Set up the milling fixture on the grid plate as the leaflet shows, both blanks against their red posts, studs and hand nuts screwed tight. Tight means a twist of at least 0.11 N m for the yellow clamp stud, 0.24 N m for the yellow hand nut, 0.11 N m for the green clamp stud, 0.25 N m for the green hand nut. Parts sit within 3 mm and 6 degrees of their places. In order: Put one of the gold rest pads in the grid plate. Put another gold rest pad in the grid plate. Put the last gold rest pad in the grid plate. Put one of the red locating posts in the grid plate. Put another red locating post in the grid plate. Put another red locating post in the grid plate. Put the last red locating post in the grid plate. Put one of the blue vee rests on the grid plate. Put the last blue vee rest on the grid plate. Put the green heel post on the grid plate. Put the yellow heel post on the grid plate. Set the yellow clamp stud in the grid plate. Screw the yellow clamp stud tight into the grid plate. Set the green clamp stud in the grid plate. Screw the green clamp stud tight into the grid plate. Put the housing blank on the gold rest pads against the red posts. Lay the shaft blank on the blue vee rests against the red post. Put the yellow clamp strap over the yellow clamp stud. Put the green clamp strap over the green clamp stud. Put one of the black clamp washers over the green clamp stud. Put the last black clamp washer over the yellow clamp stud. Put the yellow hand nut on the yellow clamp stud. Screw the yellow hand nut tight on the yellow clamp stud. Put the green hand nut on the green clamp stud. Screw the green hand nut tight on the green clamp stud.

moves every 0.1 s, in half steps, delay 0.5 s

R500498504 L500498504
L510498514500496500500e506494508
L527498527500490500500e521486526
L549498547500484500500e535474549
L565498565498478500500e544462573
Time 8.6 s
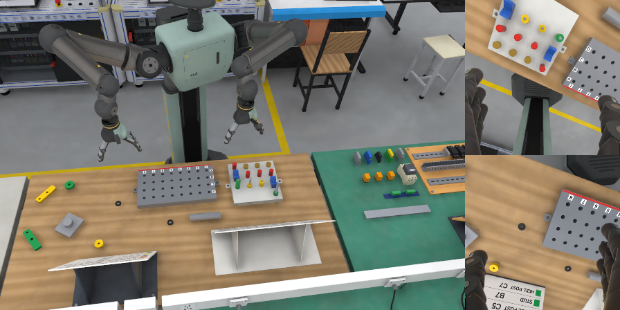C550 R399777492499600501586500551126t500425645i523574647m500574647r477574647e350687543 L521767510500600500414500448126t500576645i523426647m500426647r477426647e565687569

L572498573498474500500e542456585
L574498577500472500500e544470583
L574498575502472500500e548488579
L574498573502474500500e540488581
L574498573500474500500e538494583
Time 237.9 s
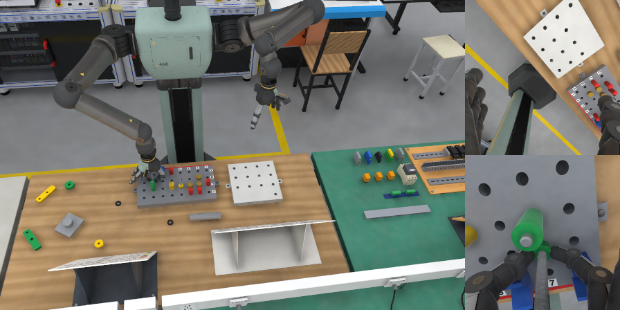C550 R424829496499600500400499501015t500483644i523591639m500515646r477591639e365715502 L541753524500600500442500418126t500576645i523426647m500426647r477426647e580674586

Rm500501500
Rt500499499
Rm500500499
Rt500498499m500502499
Rt500495500i500504497m500505499r500505497
Rt500494500m500506500r500509493
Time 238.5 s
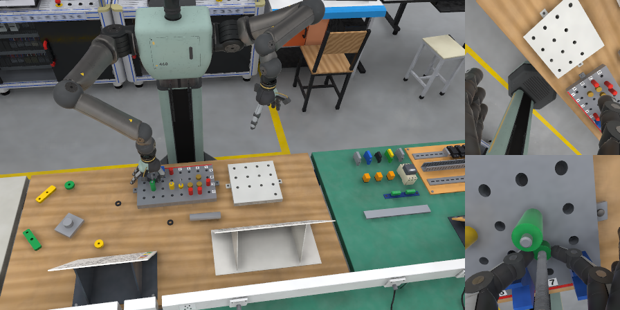C550 R424829495499600500400499502018t500481645i523589640m500517647r477589640e365715502 L541753524500600500442500418126t500576645i523426647m500426647r477426647e580674586

Rt500496501i500504497m500504501
Rt500499501i500510492r500508493
Ri500510492r500506495
Rr500505496
Ri500506494
R500494502i500504496
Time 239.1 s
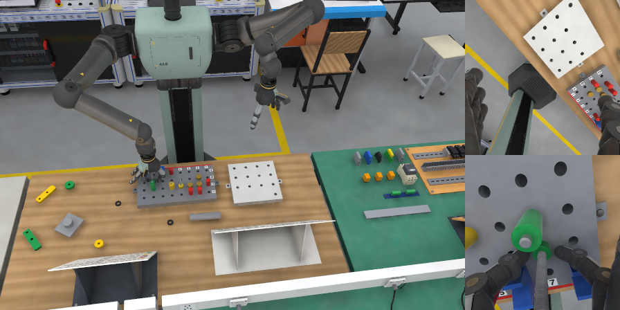C550 R424829495499600500400499503029t500475644i523591639m500522646r477594636e365715502 L541753524500600500442500418126t500576645i523426647m500426647r477426647e580674586

R500472502i500504496
R498448502i500502498
R496422502
R492408498t500498500m500501500e478438512
R466424479500504500500i500502498
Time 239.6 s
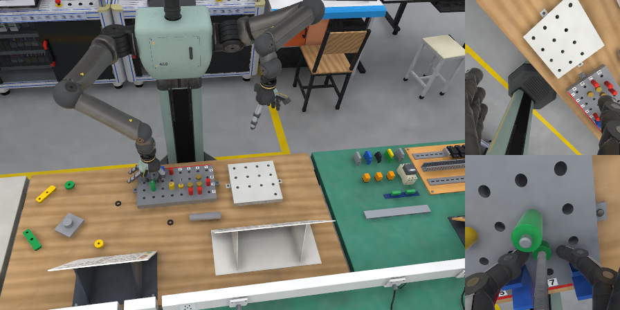C550 R424829495499600500400499503031t500475645i523599632m500523647r477603629e365715502 L541753524500600500442500418126t500576645i523426647m500426647r477426647e580674586

R437452457500510500500i500505496
R421476446502514500500t500498500m500502500
R413486440502516500500t500499500
R413492440500516500500t500498500m500503500
R413490440500516500500t500499500i500502498m500501500
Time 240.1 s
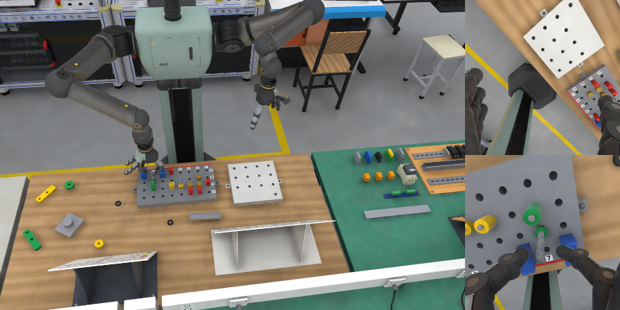C550 R422811495499600499400499503031t500475645i523597634m500524647r477603629e361705504 L541754524500600500442500418126t500576645i523426647m500426647r477426647e580674586

R415490442500514500500t500497500m500503500e470494519
R415494442498514502500t500499500m500501500
R413498442498516502500t500496500i500503498m500503500
R413500442500516500500t500499500m500501500
R415502442500514500500t500496500i500502498m500504500
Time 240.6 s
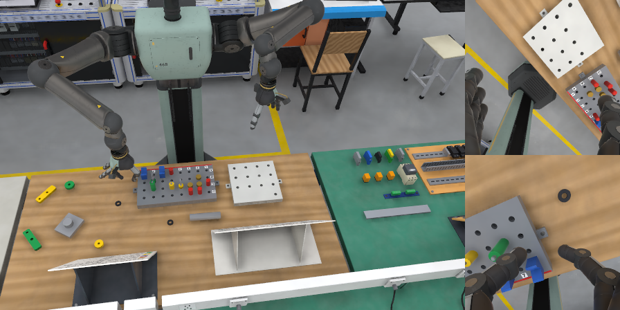C550 R400806479500600501401500517036t500472645i523601630m500526647r477603629e346701512 L540753524500600500442500418126t500576645i523426647m500426647r477426647e580674586

R417504442498514500500t500499500m500501500
R417506442498516502500t500496500m500504500
R415506442500516502500t500499500m500501500
R417504442500514500500t500496500m500504500e522528482
R419508444498514500500t500499500m500501500e528538477
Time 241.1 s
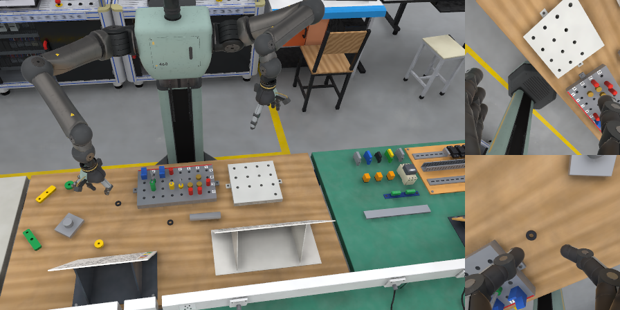C550 R377805463501600501405500531042t500470645i523602629m500529647r477603629e338702516 L540753524500600500442500418126t500576645i523426647m500426647r477426647e580674586

R431522455498512502500t500496500m500503500
R451536469500508502500t500497500
R474546485
R494546496498502500500
R500528502
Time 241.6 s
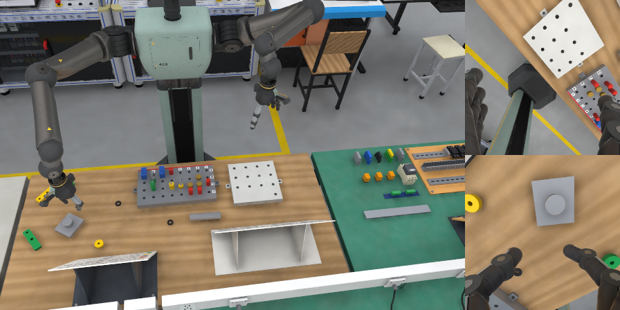C550 R354807446501600501410501544048t500466645i523603629m500533647r477603629e341706514 L540753524500600500442500418126t500576645i523426647m500426647r477426647e580674586

R500508504
hold
hold
hold
hold
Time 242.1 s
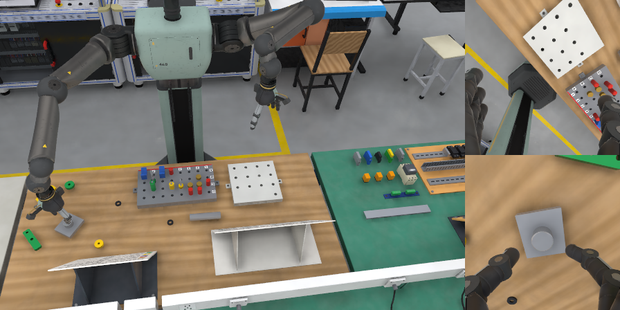C550 R345818439501600501413500549053t500464645i523603629m500534647r477603629e349717509 L540753524500600500442500418126t500576645i523426647m500426647r477426647e580674586

R502498502
hold
R502496504
hold
hold
hold
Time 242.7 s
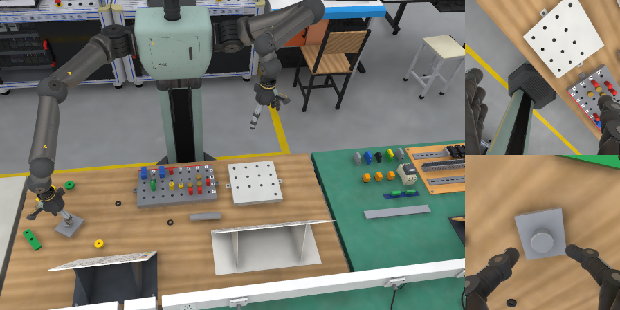C550 R345818439501600501413500549053t500464645i523603629m500535647r477603629e349717509 L540753524500600500442500418126t500576645i523426647m500426647r477426647e580674586

R504522508
R506542514500498502500
R506548516
R504542512t500502500m500498500
R504536508t500505500m500494500
R502528504t500509500m500491500
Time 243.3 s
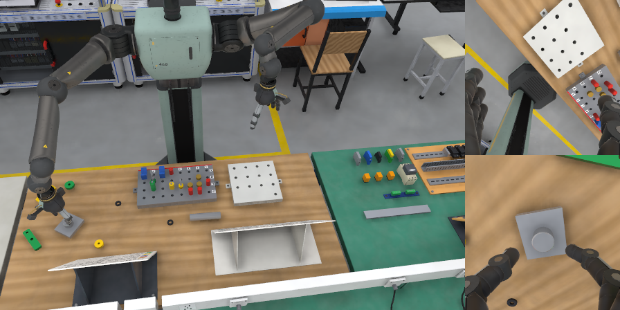C550 R345818439501600500413500549053t500464645i523603629m500535647r477603629e348717509 L540753524500600500442500418126t500576645i523426647m500426647r477426647e580674586

R500516502t500511500m500489500
Rt500512500m500489500
Rt500504499i500499501m500494499
R500498504t500509497i500495504m500483494r500497502
Rt500518492i500494505m500470486r500495504
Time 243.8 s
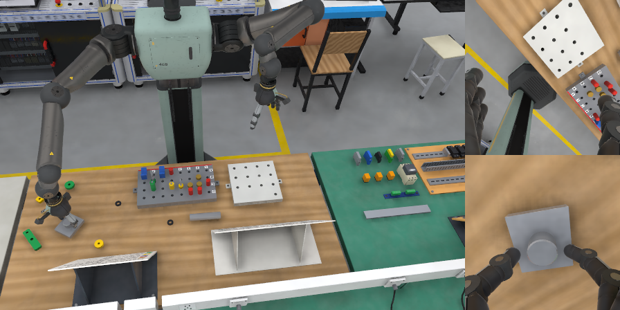C550 R347830442500600501412499548048t500466645i523603629m500531647r477603629e349723509 L540753524500600500442500418126t500576645i523426647m500426647r477426647e580674586

Rt500525489i500494505m500463481r500494505
R502494502i500494505r500494505
R500480502t500526490i500494505m500462481r500494505
R500464502t500525490i500493505r500493505
R500458504498504500500i500493504r500493504
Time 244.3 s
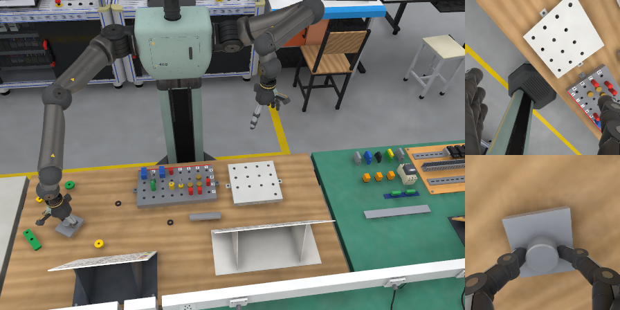C550 R346832442500600501413500548030t500475645i523599632m500522646r477600631e350725508 L540753524500600500442500418126t500576645i523426647m500426647r477426647e580674586

R502460504498510500500i500494504r500493504
R500472504500522500500i500493504r500493504
R502482502500532500500i500493504r500493504
R500488502500536500500i500496502r500493504
R500488502500538500500i500497501
